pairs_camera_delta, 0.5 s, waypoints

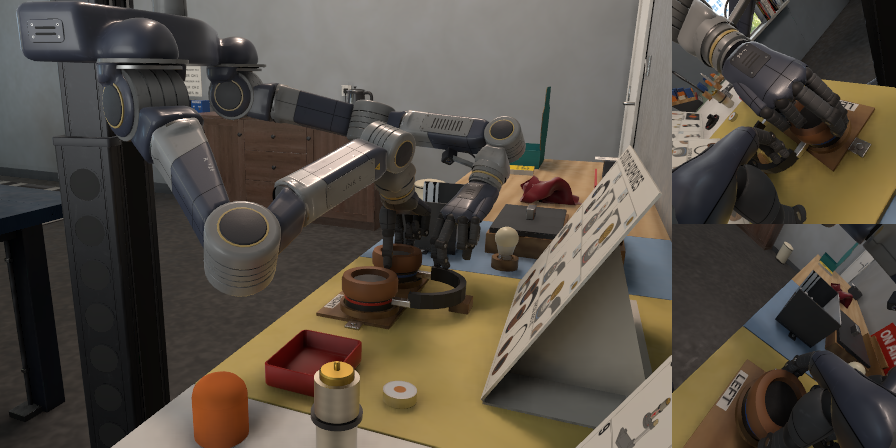R 110 54 1034, 0 97 25, 40 -23 89, 81, tips 15 0 126, 25 96 126, 6 96 126, -10 40 62, -21 40 57. L 214 60 1024, -3 97 22, 72 -14 69, 62, tips 15 -8 124, 23 -84 125, 6 -84 125, -10 -40 67, -22 -39 60. Base. Camera 373, 1 -97 -26

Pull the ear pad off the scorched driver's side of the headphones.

R: position x=+1 y=-17 z=-3 rotation rx=+0.1 ry=+0.0 rz=+0.0 grip=-15 thumb thumb_x=+3 thumb_y=+46 thumb_z=-5 index index_x=-3 index_y=-24 index_z=+0 middle middle_x=+0 middle_y=-23 middle_z=-3 ring ring_x=+0 ring_y=+1 ring_z=-5 little little_x=+0 little_y=+1 little_z=-4 | L: position x=+0 y=+12 z=+4 rotation rx=+1.8 ry=+0.3 rz=-1.2 grip=+4 thumb thumb_x=+0 thumb_y=+0 thumb_z=+0 index index_x=+1 index_y=-4 index_z=+1 middle middle_x=+0 middle_y=-6 middle_z=+1 ring ring_x=+0 ring_y=+0 ring_z=-1 little little_x=+0 little_y=+1 little_z=+0
